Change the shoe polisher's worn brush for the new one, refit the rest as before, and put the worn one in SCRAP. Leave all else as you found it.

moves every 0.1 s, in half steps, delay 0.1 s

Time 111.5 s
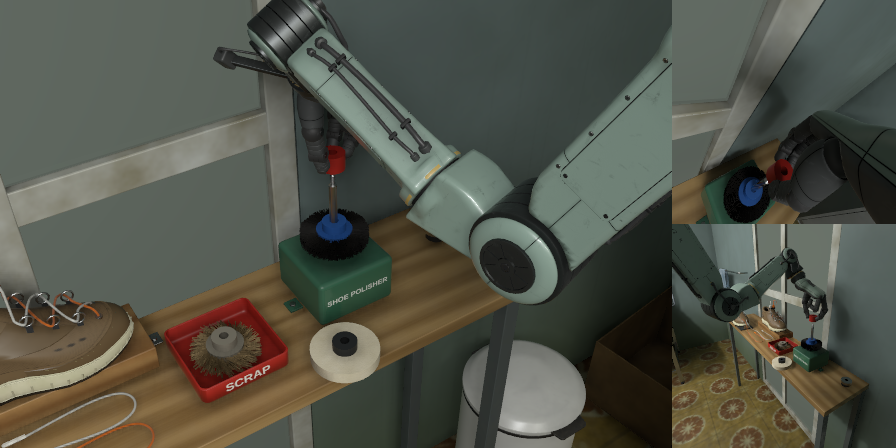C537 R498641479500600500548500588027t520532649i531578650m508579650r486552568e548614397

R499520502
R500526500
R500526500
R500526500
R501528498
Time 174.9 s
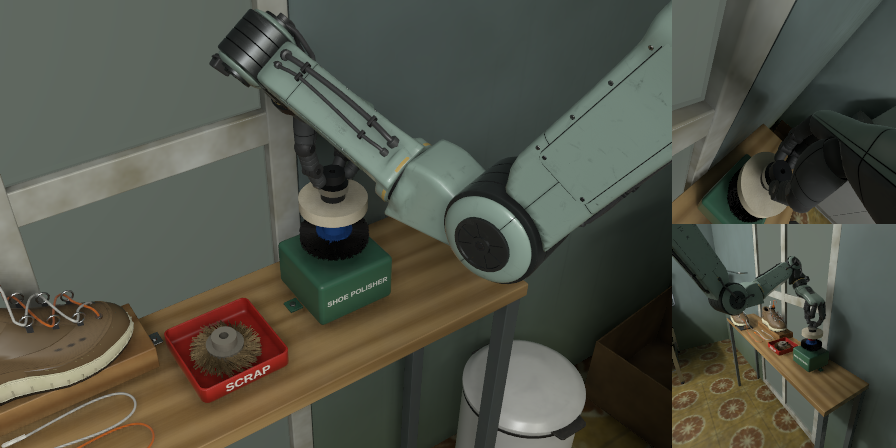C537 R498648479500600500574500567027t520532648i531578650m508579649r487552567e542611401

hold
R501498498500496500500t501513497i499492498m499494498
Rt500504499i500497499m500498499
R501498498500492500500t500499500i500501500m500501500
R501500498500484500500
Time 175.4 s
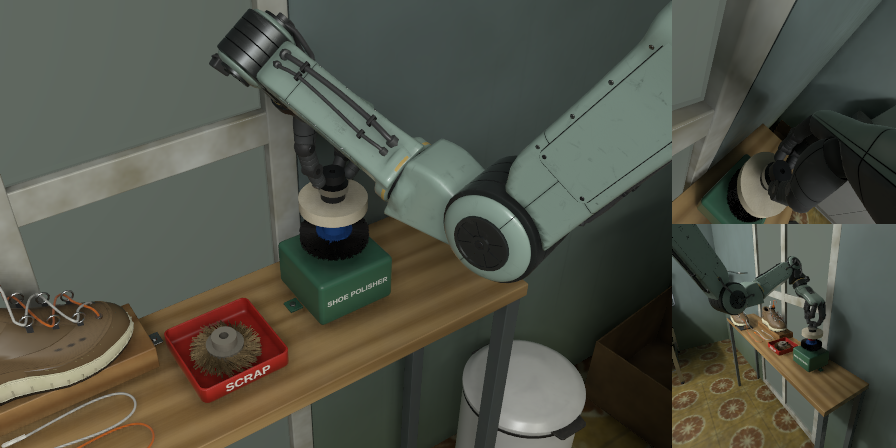C537 R498648479500600500574500567028t520532648i531579650m508579649r487552567e542611401

R500500500500458500500t499500500i499501500m500501500
R500500500500430500500t499499500m500501500
R501500498500418500500t499497500i500503500m500503500
R501498498502420501500t499495500i500507500m500506500r500498503
R500498500500424503500t500496500m500505500r500497507
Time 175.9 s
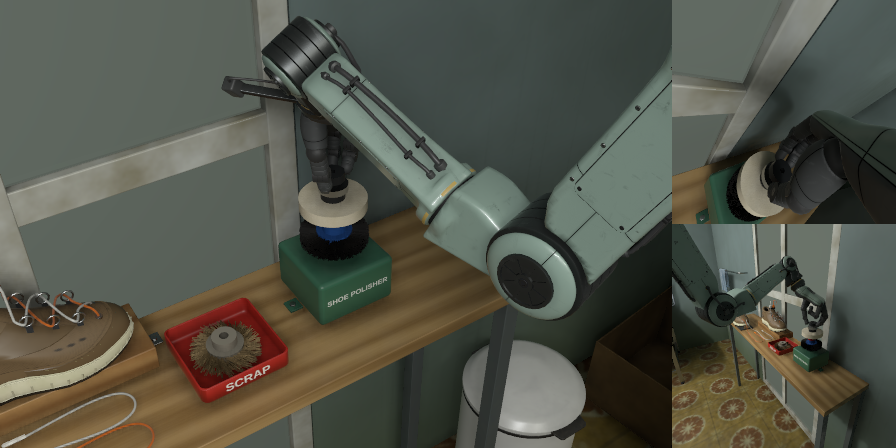C537 R498648479501600500529500596035t520529649i531582650m508582649r487552567e552617394

R500500500500426503500t500498500i500503500r500497508
R500500500502428501500r500499507
R500500500502430501500i500499500r500500505
R502500501499432502500r500500504
R500500503499432502500
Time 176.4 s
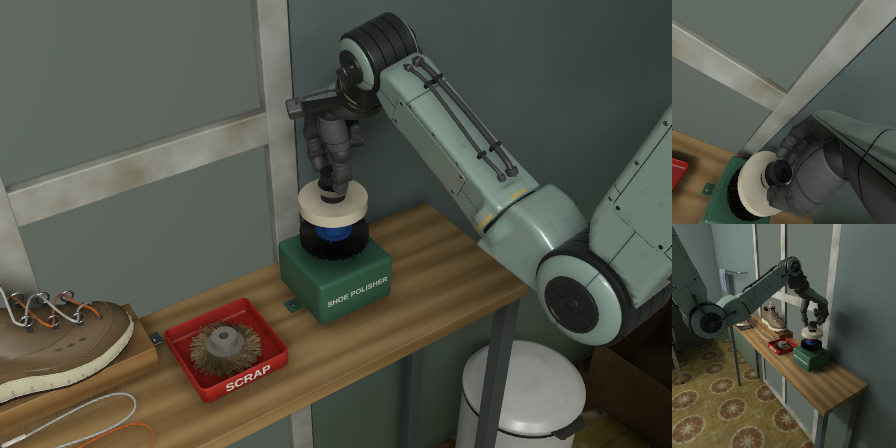C537 R498648479501600500468500595042t519526649i531587650m508586649r487549577e563621390

R499500502502432501500
R500500500502430501500
R502500501499430502500
R500498503497430500500
R500500500497428500500
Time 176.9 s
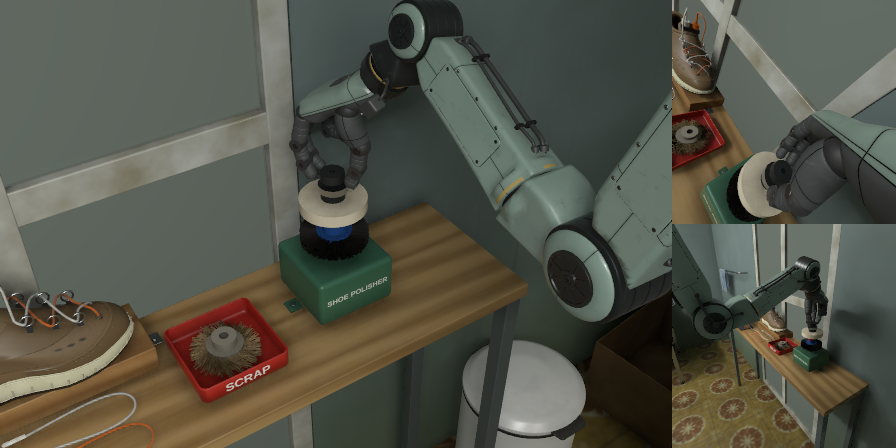C537 R498648479500600501413500550042t519526649i531586650m508586649r487549580e566620396

R500500500499426502500
R502500501499422502500
R502498501498418499500
R499498502498414499500
R499500502498416499500
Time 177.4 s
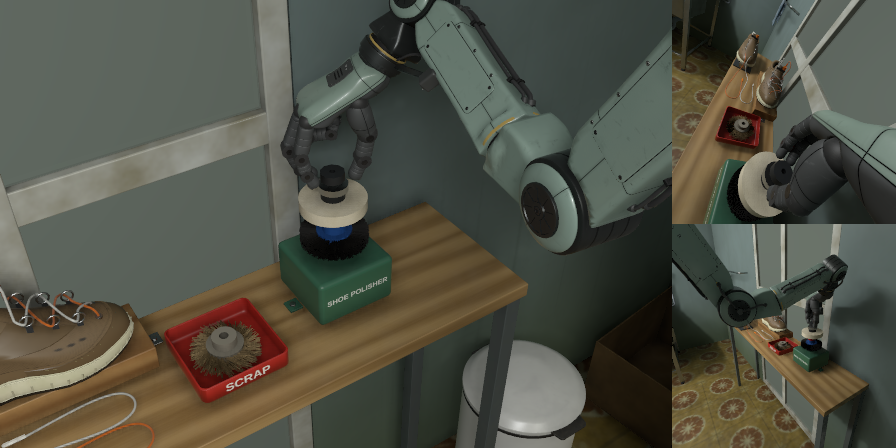C537 R498648479500600501402500478042t519526649i531586650m508586649r487549580e562613412

R500500500497442500500
hold
hold
R501498498
Rt500501500i500498500
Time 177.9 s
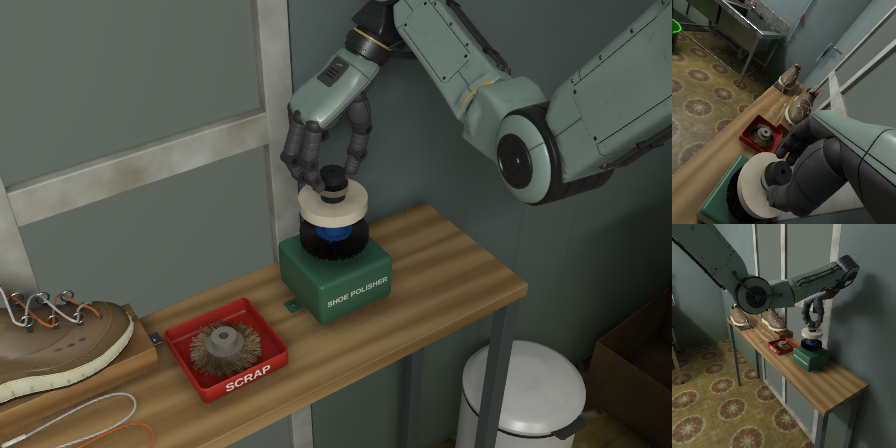C537 R498648479499600500416500446042t519526649i531586650m508586649r487549580e557605423

Rt500504500i500495500m500496500
Rt500505500i500494500
Ri500494500m500496500
R500498500500502500500t500504500i500494500m500496500
R500500500500504500500t500499500i500494500m500496500
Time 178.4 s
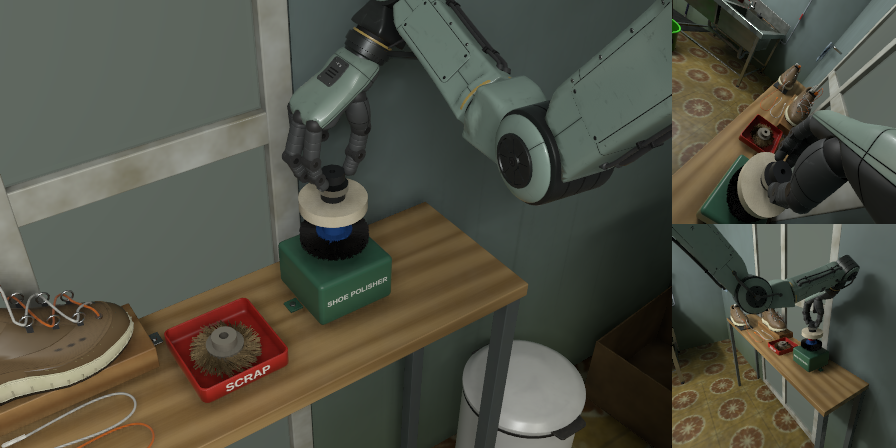C537 R498648479500600500415500447032t519529649i531580650m508582649r487549580e557605423

R500500500500504500500i500499499m500496500
R500500500500506500500t500502500i500496499m499500500
R502500501501508498500t501511498i499494498m500498499r500500498
R502500501501534498500t502518496i498490498m500495498r500500496
R500500500500568500500t502520495i498488497m500492497
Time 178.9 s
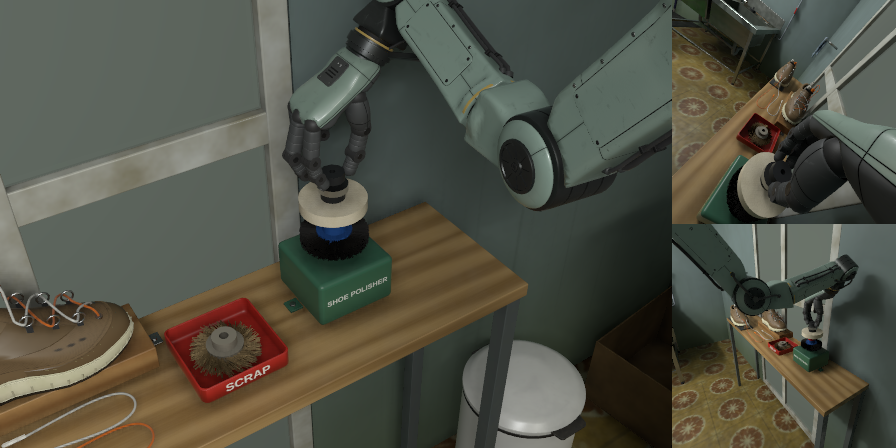C537 R498648479500600500411500454029t519531649i531578650m508580650r487549578e557606422

R500500500502584501500r500500496
R500500500502584501500m500492497r500500497
R500500500500582500500r500500497
R500500500500578500500r500501497
R502500501502574501500
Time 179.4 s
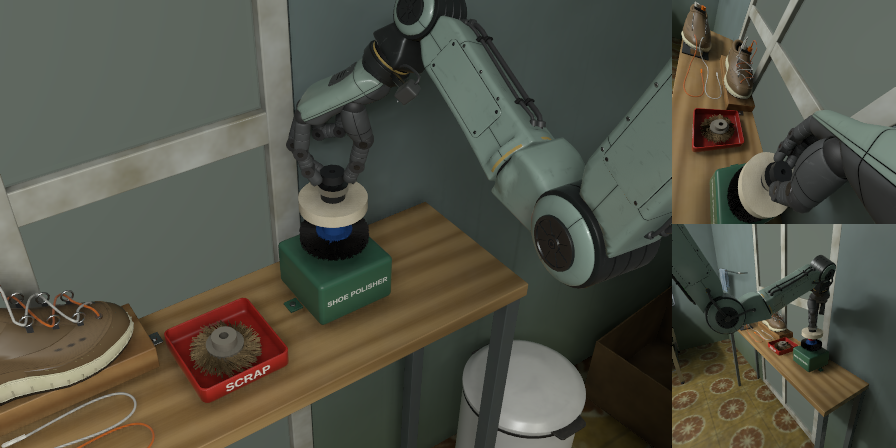C537 R498648479500600499402500521028t518532648i532577650m508579649r487549573e564617404

R502500501502572501500t504519495r500501497
R500498500501570498500
R500498500501568498500r500501497
R500500500500568500500
R501498498500568500500
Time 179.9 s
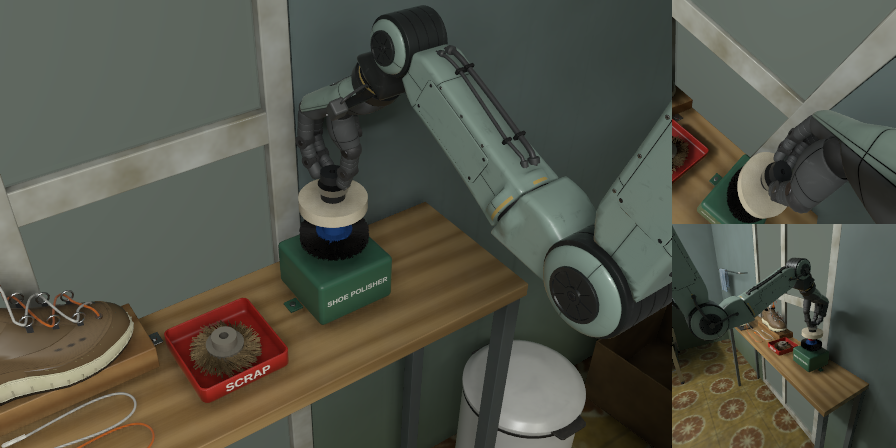C537 R498648479500600500442500582028t519532648i532577650m509579649r487550568e566621392

R501498498501570498500
R500500500501570498500
R501500498500570500500
R503498500498572499500
R502500501498576499500
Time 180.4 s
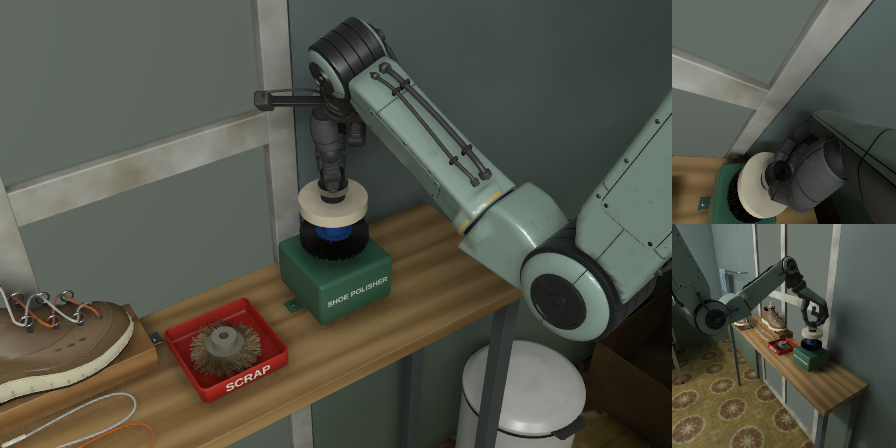C537 R498648479499600500505500600028t520532648i532578651m509579649r487551568e560620390

R500500500498580499500
R501498498498584499500
R501498498498584499500
R501498498501556498500
R501498498501522498500
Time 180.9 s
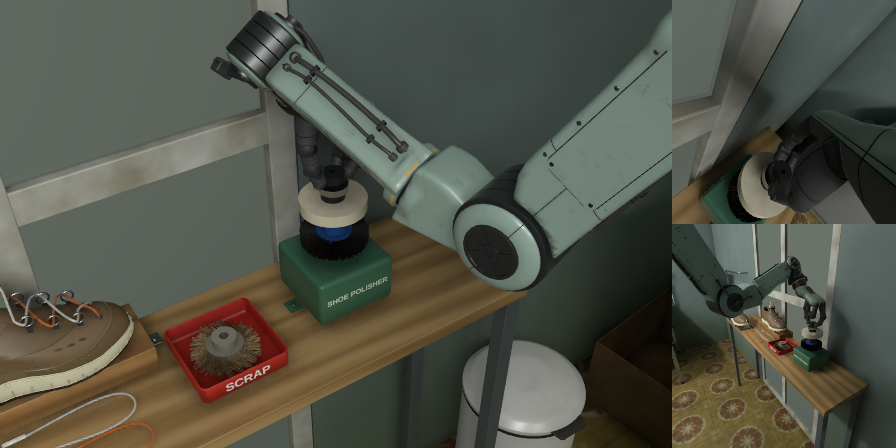C537 R498648479500600500572500569028t520532648i532577651m509579649r487551568e544612400

hold
hold
R501498498497498500500t502516496i498489497m499493498r500501500
R501498498497496500500t500507499i499496499m500497499
R501498498500492500500t499500500i500501500m501500500r500499500
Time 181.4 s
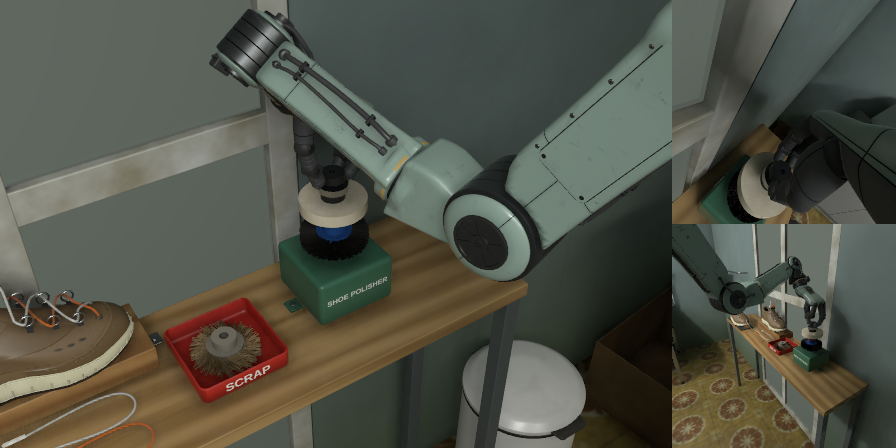C537 R498648479500600500575500566028t520532648i532577651m508579649r487551568e542610401

R501500498500484500500t500499500m500501500r500499500
R501500498500456500500i500501500m500501500
R500500500500430500500t500499500m500501500
R500500500500418500500t500498500i500502500m500503500
R500500500500420503500t500495500i499506500m500506500r500499502
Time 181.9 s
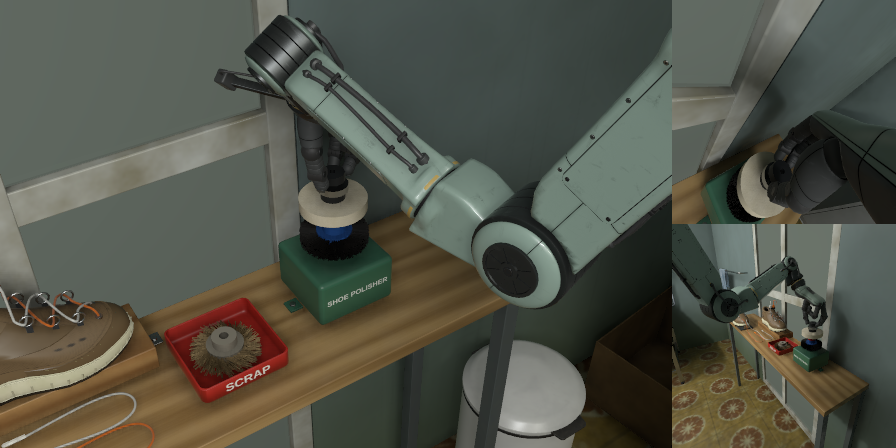C537 R498648479501600500544500590032t520529649i532580651m509581650r487550568e548615397

R500500500500422503500t500496500i499507499r500499506
R500498500502424501500t500498500i499505499r500498507
R500498500502428501500i500502499r500499507
R500500500502430501500r500499506
R500500500502430501500r500500504
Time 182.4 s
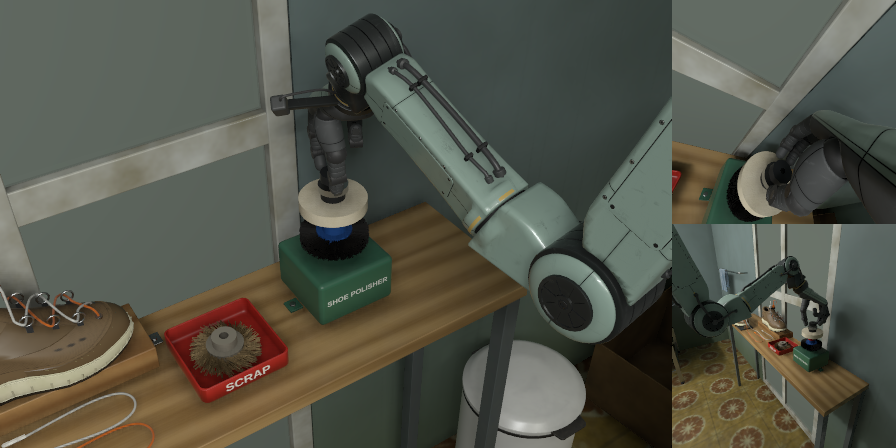C537 R498648479501600500474500597042t520525649i531587650m509587650r487548576e562620390

R502498501499432502500i500499500
R502498501499432502500
R500500503500430503500r500500501
R499500502500430503500
R500498500499430502500
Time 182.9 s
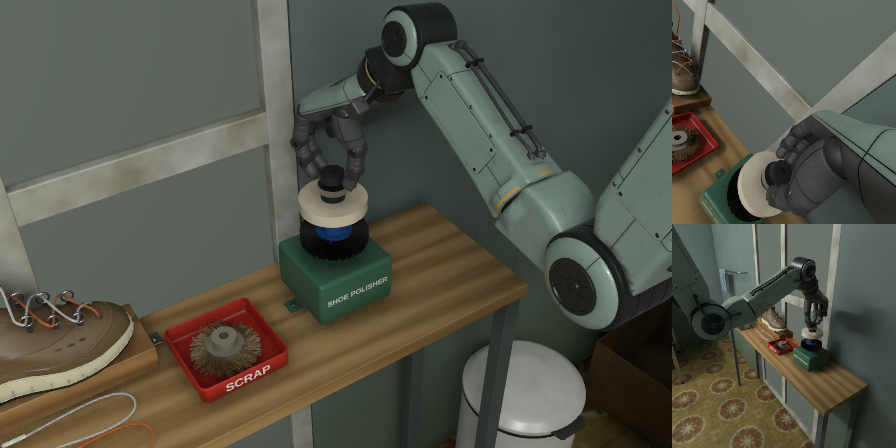C537 R498648479500600500421500561042t520525649i531586650m509587650r487548580e566620394

R500500500498428499500
R502500501500424500500
R500500503499422502500
R499498502497418500500
R500498500498416499500
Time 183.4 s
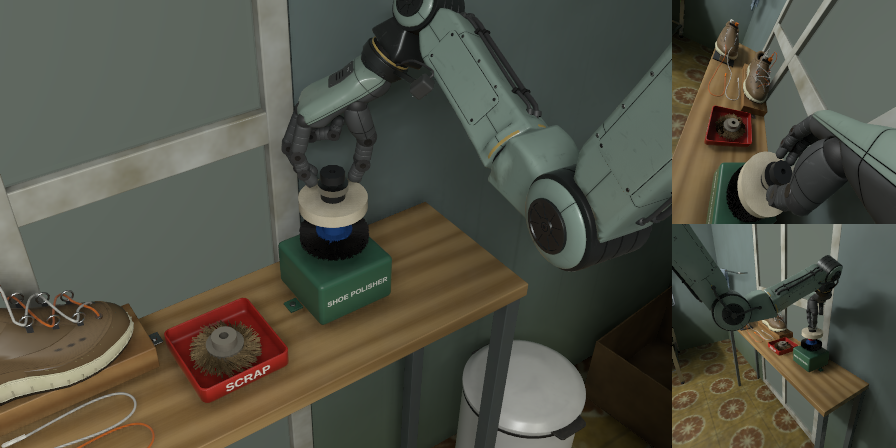C537 R498648479500600501400500502042t520525649i531586650m509587650r487548580e563615408

R500498500498416499500
R500498500497442500500
hold
R501500498500496500500
hold
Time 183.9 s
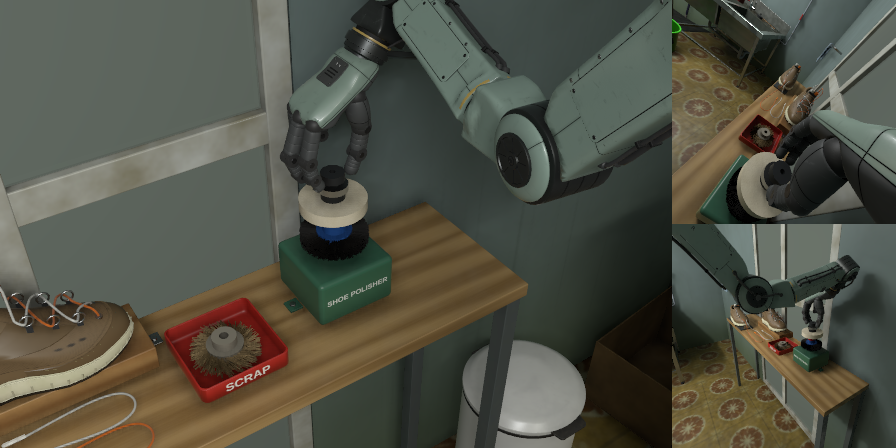C537 R498648479500600500416500446042t520525649i531586650m509587650r487548580e557605423

hold
hold
hold
hold
R500502500
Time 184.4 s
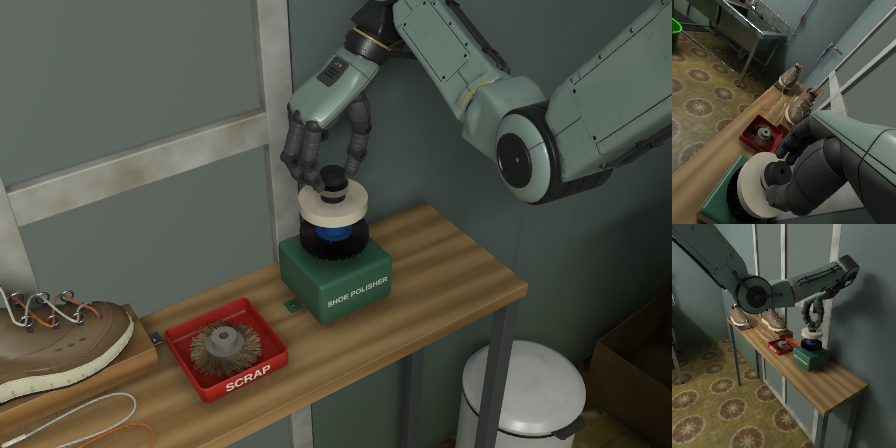C537 R498648479500600500416500446042t520525649i531586650m509587650r487548580e557605423

hold
hold
hold
Rt499503500i500498500m499497500
Rt499505500i500496500m499495500
R500498500500502500500t500505500m500495500
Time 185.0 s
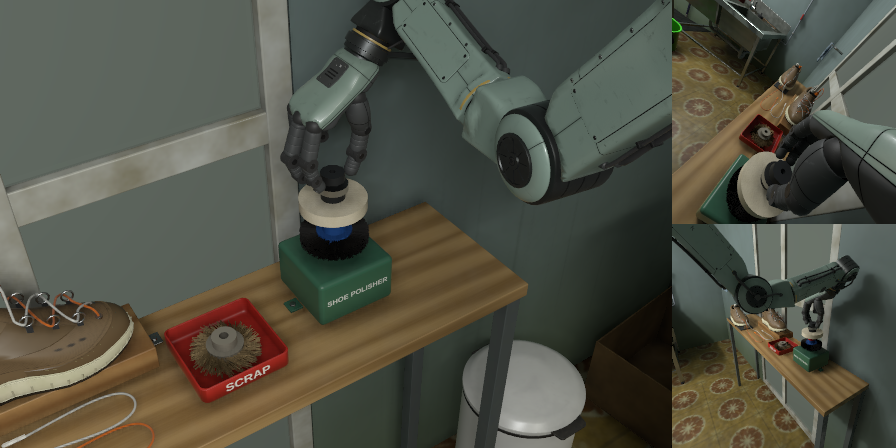C537 R498648479500600500416500446041t520526649i531585650m508586650r487548580e557605423

R499498502500504500500t500505500i500496500m500495500
R499500502500504500500t500500499i500496500m500495500
R500500500500504500500t500499500i500496500m500495500
R500500500500506500500i500496500m501500500
R500500500500512500500t500505499i499500500m500499499
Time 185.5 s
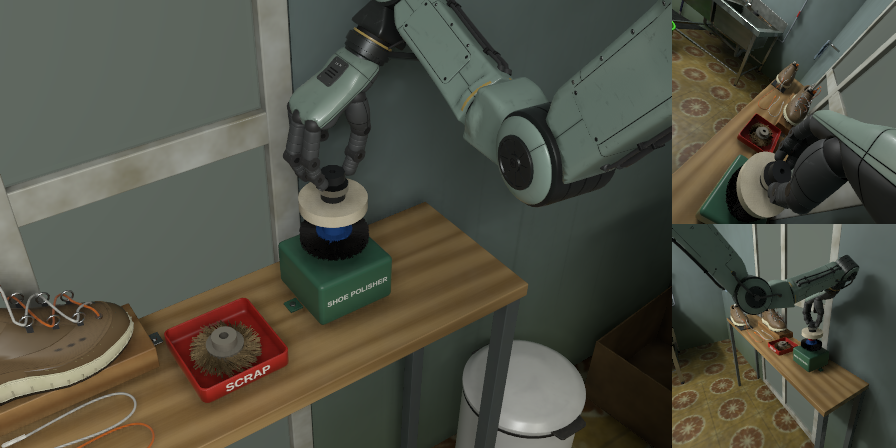C537 R498648479500600500414500449031t519529649i531579650m508578650r487548580e557605423

R502500501500540500500t501512498i499497499m500495498r500500497
R503502500500572500500t501514497i499495499m499494498r500500496
R501500498500584500500t502513497i499493498m499494498
R500500497500584500500t502514497i499492498m499493498r500500496
R498500499500582500500t503517496i499491497m500491497
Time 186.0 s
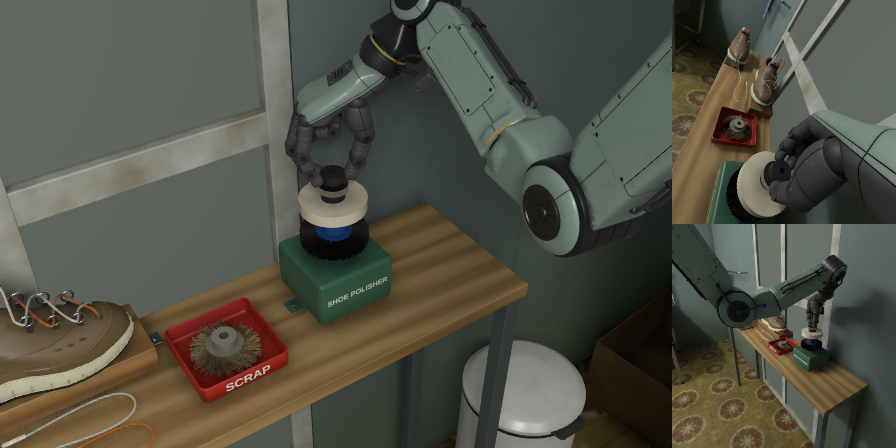C537 R498648480500600499400500501028t519532648i531579650m508578649r487548576e562613411

R498500499503578500500m500492497r500500497
R500500497503574500500t503519495i499490497m500491497r500501497
R500500497500570500500r500501497
R498500499500570500500
R498500499501570498500r500501497
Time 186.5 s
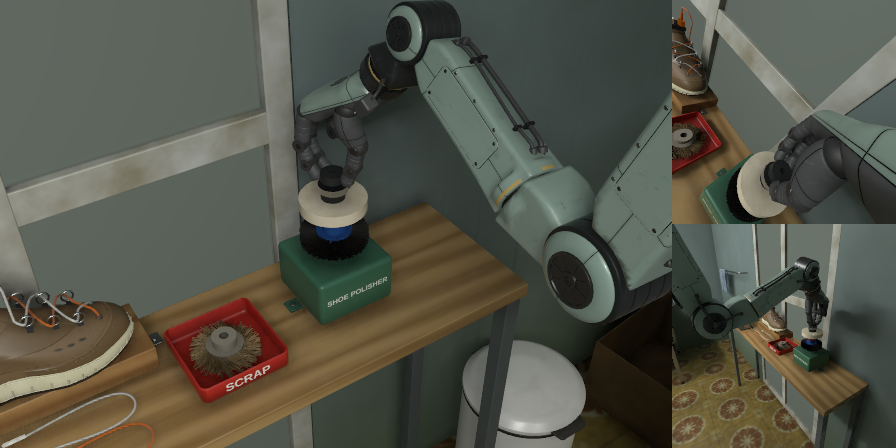C537 R498648480500600499425500566027t518532648i531578649m508577650r487549571e566620395

R498498499501568498500
R498500499501568498500
R498500499500570500500r500502499
R498498499500570500500
R497500500501570498500
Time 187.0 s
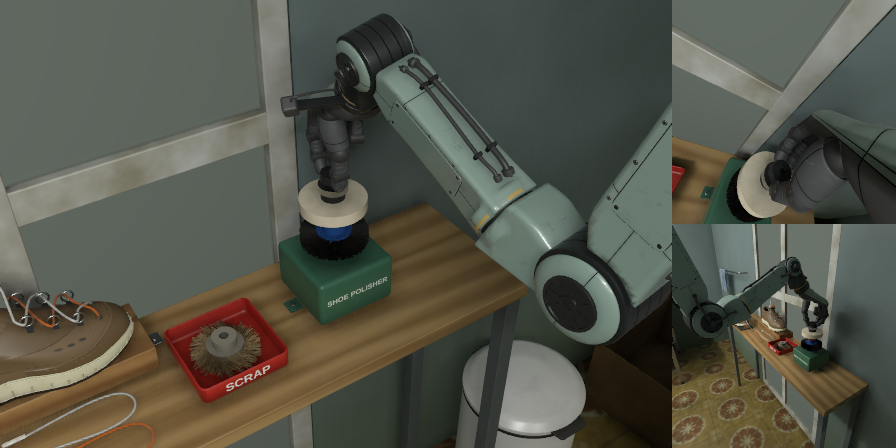C537 R498648479499600500481500598027t518532648i532578649m508577650r487551568e563621390

R497500500501574498500
R497498500498578499500
R497500500498580499500
R497500500500584497500
R497498500500582497500
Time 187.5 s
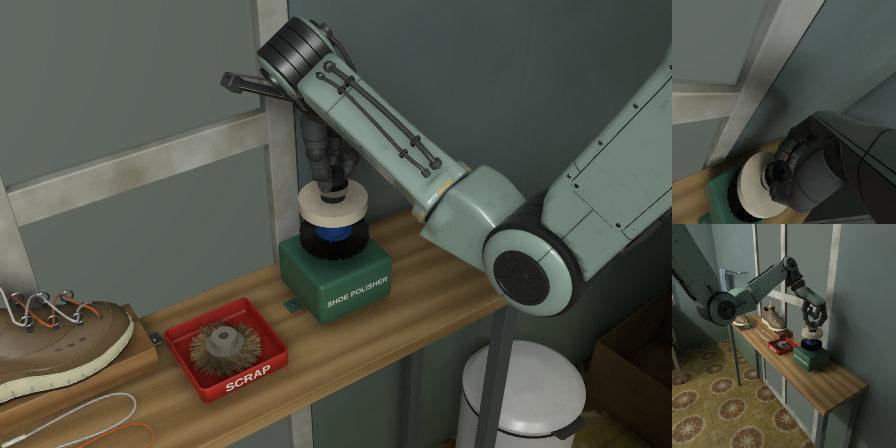C537 R498648479499600500551500586027t518532648i532578649m508577650r487552568e551616395

R497498500498552499500
R499498502498518499500
Rt505519496i498491498
hold
Rt504514497i498493499m500493498
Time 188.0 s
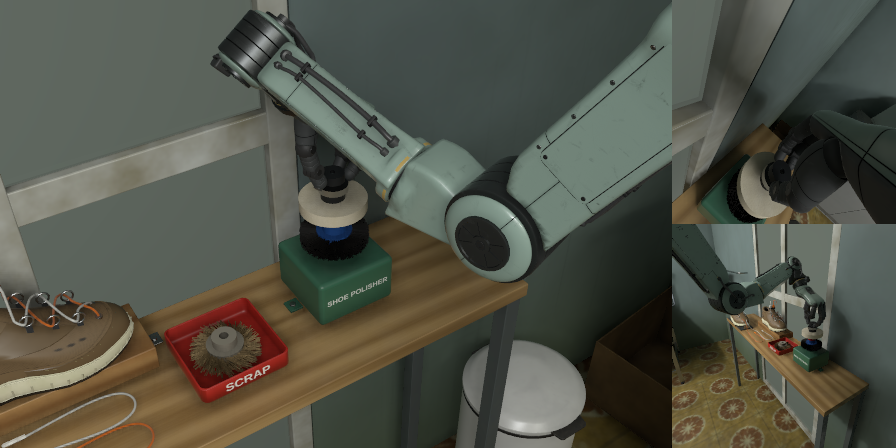C537 R498648479500600500575500566027t519532649i531578650m508577650r487552568e542611401

R499500502500498500500t500505499i500497499m500498499
R499500502500496500500t499500500i501500500m500501500
R497500500500494500500t499500500
R497500500500486500500t500500499i500501500m500501500
R500502500498458499500t500499499i500501499
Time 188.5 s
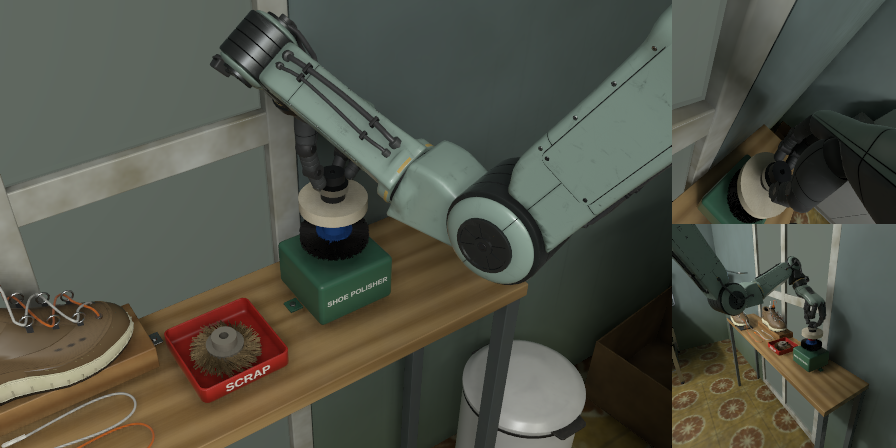C537 R498648479500600501572500569030t518530649i532579650m508579650r487552568e542611401

R500502500498430499500t500497499i500503499m500503499
R501500498500418500500t500494500i500506500m500507499r500498503
R501498498502420501500i499506501m500508500r500499506
R501500498502424501500t501499501m500504501r500499506
R500500500500426500500r500499507
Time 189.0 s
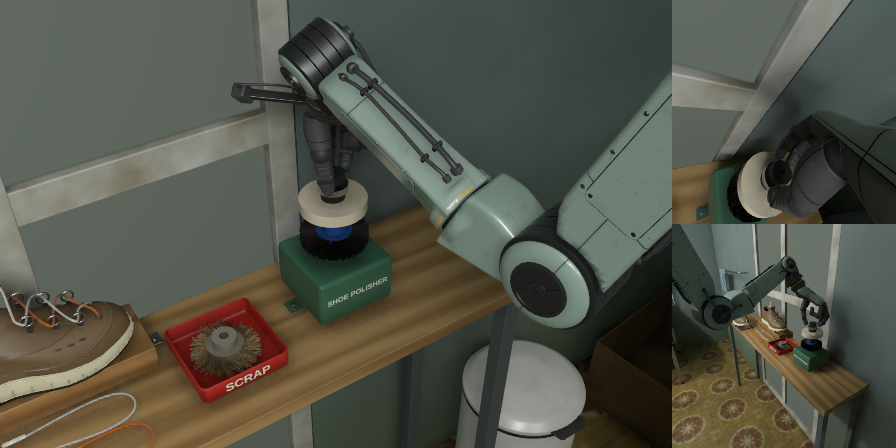C537 R498648479501600500522500598041t518525648i532584650m508586649r487550571e555618393

R500500500499428502500m500499500r500498505
R502500501500430503500t501501500r500498505
R502502501500432503500
R500500500500432500500
R500500500500432500500
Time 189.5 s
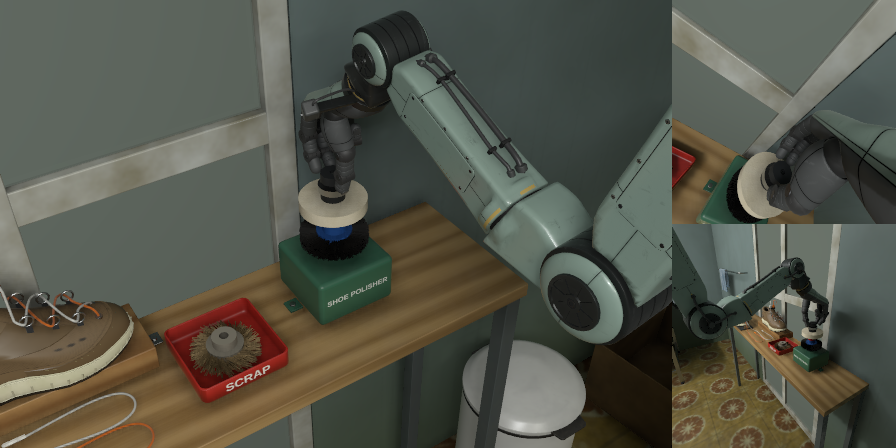C537 R498648479500600500456500590041t519526649i531586650m508586650r487548579e564621390

R502502501499432502500
R502502501499430502500
R502500501499430502500
R500500500497428500500
R500500500498424499500
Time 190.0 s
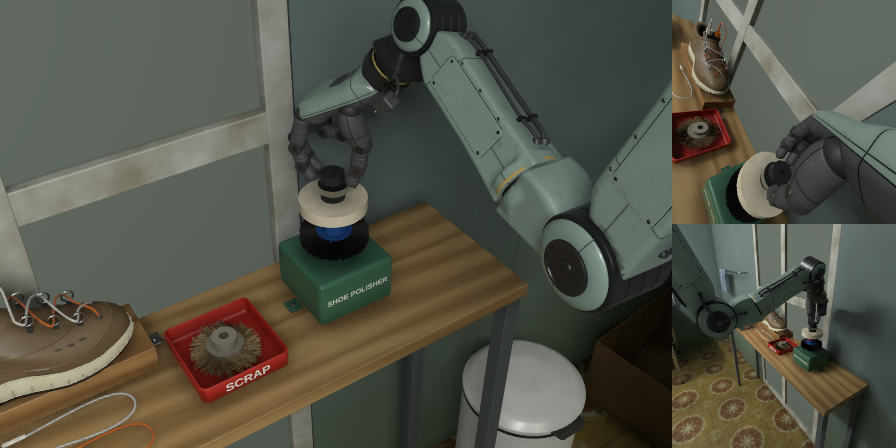C537 R498648479500600501407500538041t519526649i531586650m508586650r487548580e566619398

R502500501498422499500
R500500500497418500500
R500500500497414500500
R500498500498416499500
R500498500498444499500
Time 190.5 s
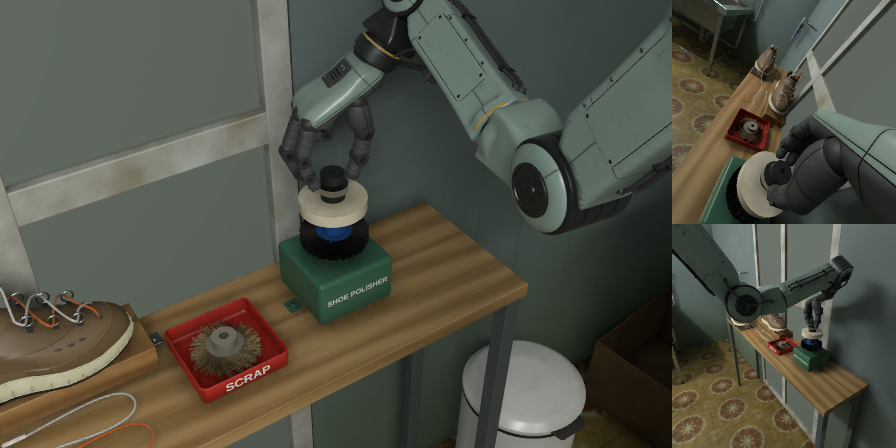C537 R498648479499600501405500470041t519526649i531586650m508586650r487548580e560610417

R500498500498476499500
hold
hold
hold
hold
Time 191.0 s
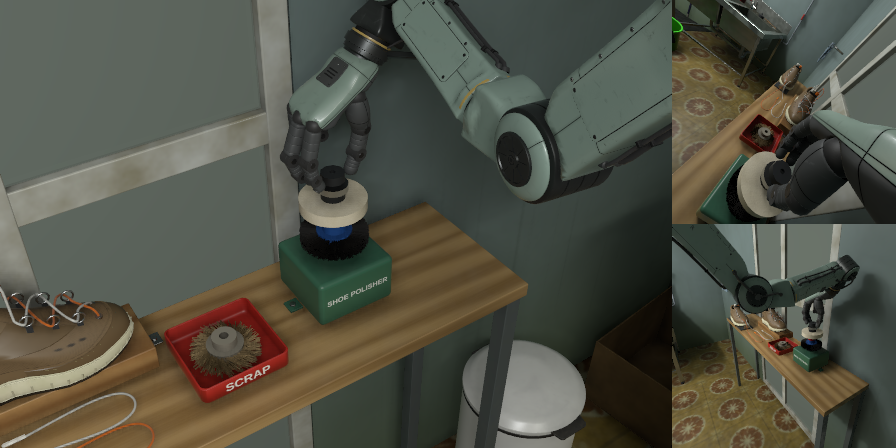C537 R498648479500600500416500446041t519526649i531586650m508586650r487548580e556605423

Rt500503500i500497500m500497500
R500500500500502500500t500506500i500494500m500495500
Rm500495500
R501502498500502500500t500505500i500494500m500495500
R500502500500504500500t500499500i500497500m500495500
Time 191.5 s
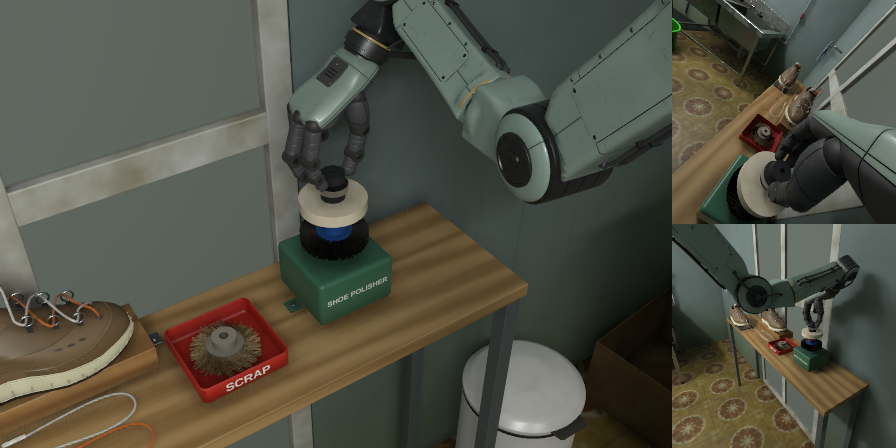C537 R498648479500600500415500447032t519530649i531581650m508581650r487548580e556605423

R498500499500506500500i500499500m500495500
R500500500500506500500t501507498i499496499m500498499
R500502500500512500500t502520495i499491497m500495497r500501497
R502502501500540500500t503524494i499489497m500493496r500500496
R501500498500572500500t503522494
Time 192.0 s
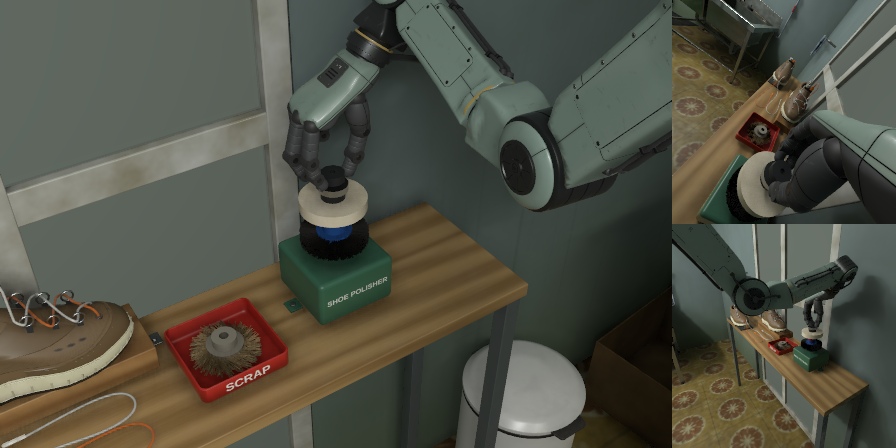C537 R498648479500600500410500456028t518531648i531578650m508578649r487549578e557606421

R500500497500584500500t503522494i498489497m500492497r500500497
R500500497502584501500t504524493i497487496m499490496r500500497
R498500499502582501500t505528491i497485495m499488495r500500497
R498500499500578500500r500501497
R498498499500574500500m500489496r500501497
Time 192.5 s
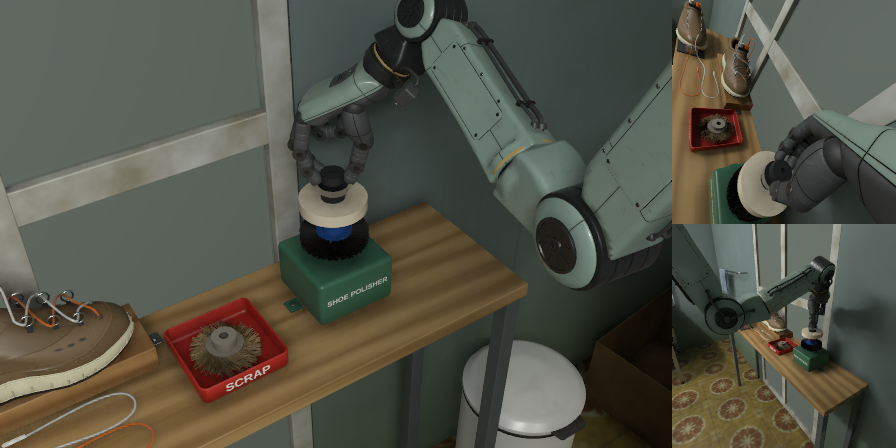C537 R498648479500600500403500523027t518532648i531578650m508578649r487548573e564617404

R498498499502572501500r500501497
R498498499503572500500
R498498499503570500500r500501498
R497498500501570498500
R497498500500570500500
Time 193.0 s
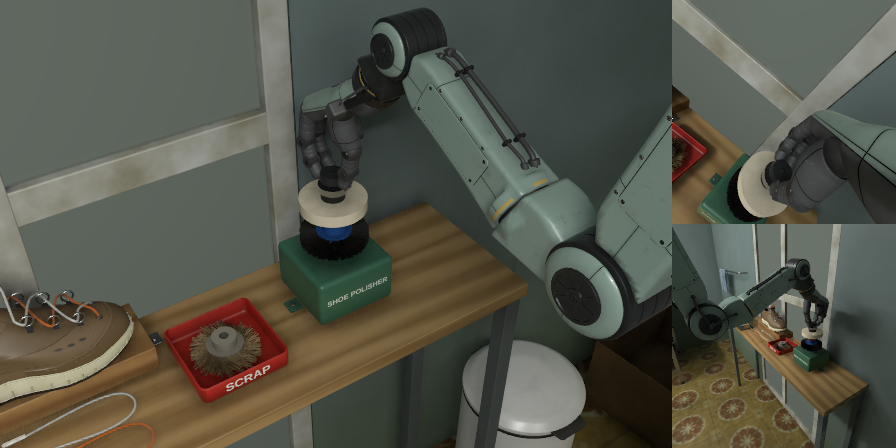C537 R498648479500600500445500583027t518533648i531579650m508579649r487550569e566621391

R497498500500568500500r500502499
R497498500501568498500
R497498500501572498500
R499498502501576498500
R499498502500578500500
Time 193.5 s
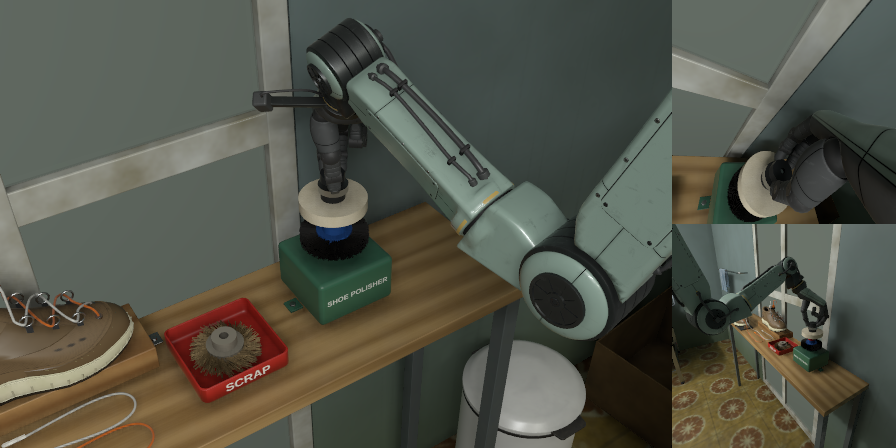C537 R498649479500600500500500600027t517533648i531578650m508579649r487552568e559620391

R499498502500582500500
R499498502498586499500t507528492m500488496
R499498502500582497500
R500498500500552497500
Rt510528491m499487495
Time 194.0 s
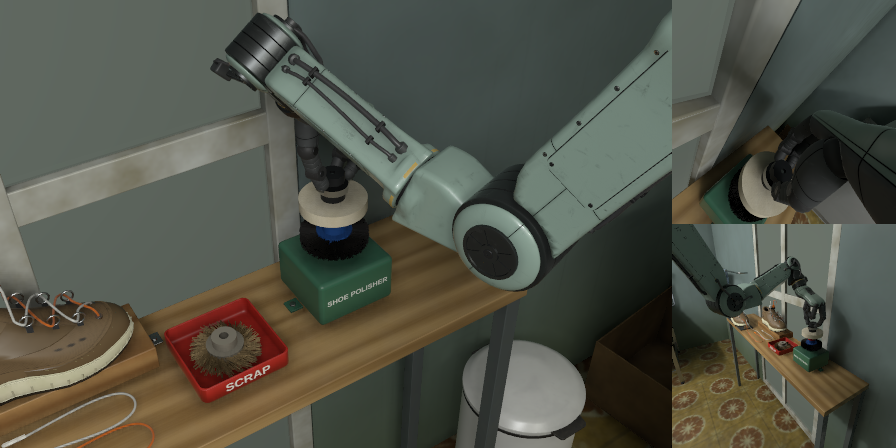C537 R498649479499600501569500572027t515533648i531578650m508579649r487552568e544612400

hold
hold
Rt505514497i498493498m500494498
R502498501t499500500i500499500m501500500
Rt499499500i500501500m500501500
R500498500m500501500
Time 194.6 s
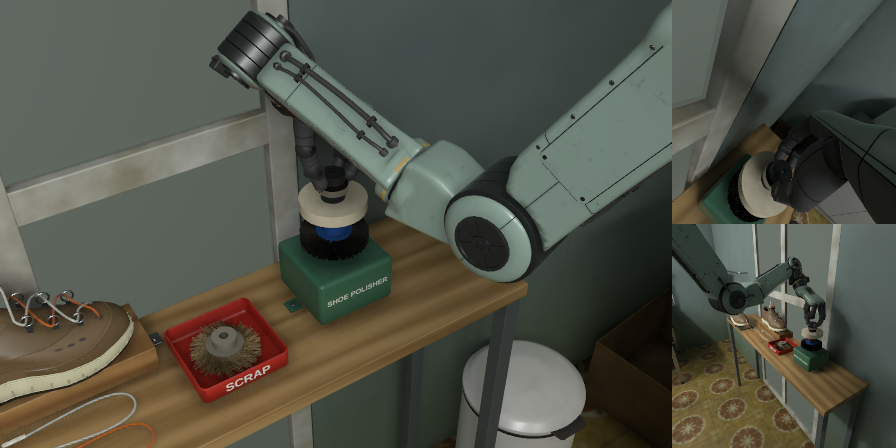C537 R498648479500600500574500567028t515532649i532578650m508579650r487552568e542611401

Rt501500500i500501500m500501500
Ri500501500m500502500
Rt501496500i500505500m500505500r500500501
Rt503492500i499509500m500508500r500498505
Rt504490500i499511500m500510500r500499506
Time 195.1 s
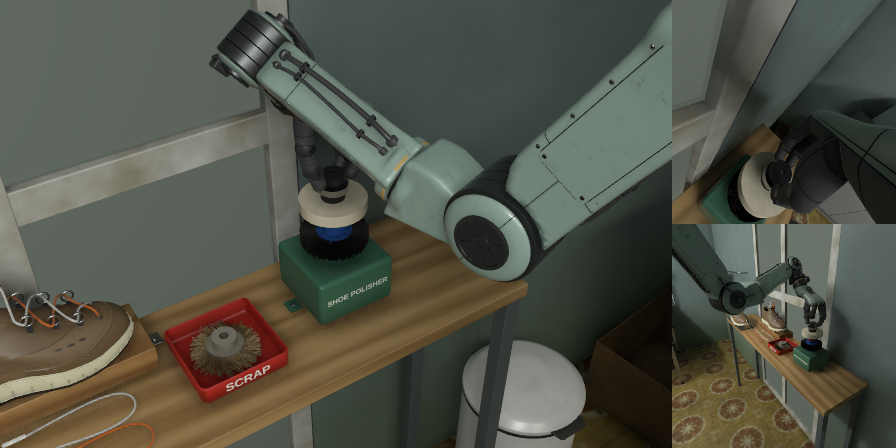C537 R498648479500600500575500567036t515528649i532582650m508584650r487552568e542610401

R500496500t503490500i499511500m500510500r500499506
R500482500t502491500i500510500m500511500r500499506
R501464498t501490500i500511500m500511500r500498505
R504444493504492501500t501489500i500511500m500511500r500498504
R509430484510484504500m500506500
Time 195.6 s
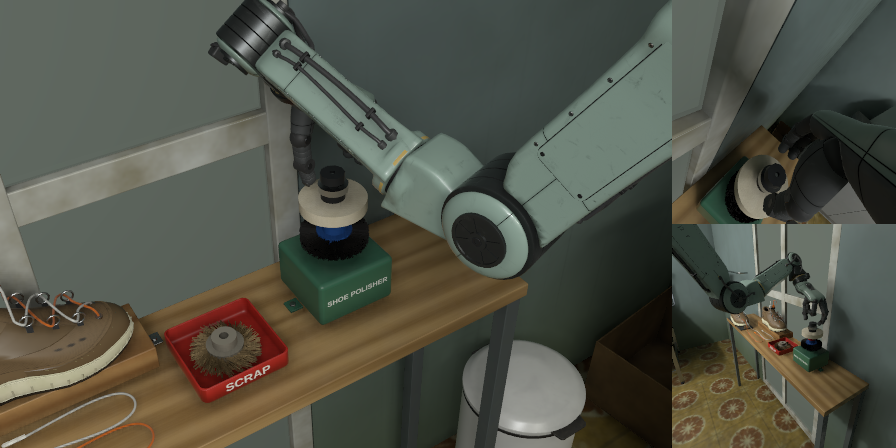C537 R498643479500600501574500567070t519512649i531600650m508601650r487549578e541610402

R519438469515476505500
R530454457516472506500t500499500
R535468448519470506500
R534476445519470506500
R537480442516472506500
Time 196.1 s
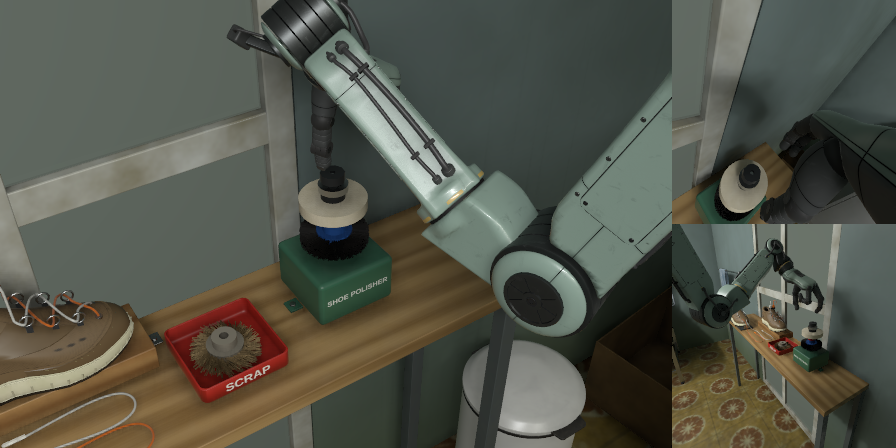C537 R504629469492599515556492583080t519507649i531606650m508605650r487548579e552618390

R536480444516474506500
R529484454513482503500
R521490470506490502500
R509496487
R503500497
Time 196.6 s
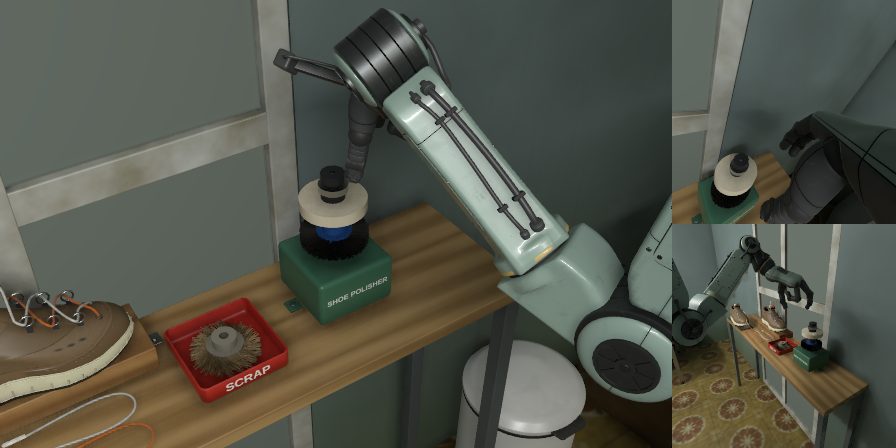C537 R511624458485596524542484590080t519507649i531606650m508605650r487548580e569624376

hold
hold
hold
hold
R500500500
